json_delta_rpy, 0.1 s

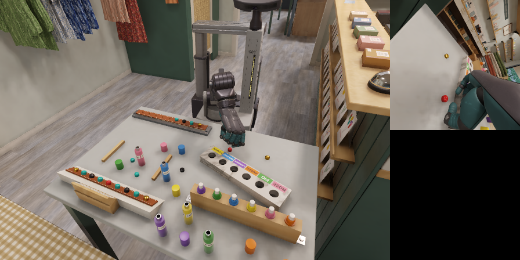R 624 195 28, 30 -22 -93, 58 81 0, 7, tips 18 29 104, 18 67 105, 6 36 86, -8 31 78, -18 32 70. Base. Camera 1221 309 581, -73 -29 -62, -34 94 -5

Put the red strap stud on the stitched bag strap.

{"arm": {"position": {"x": -0.7, "y": 0.9, "z": -6.0}}}
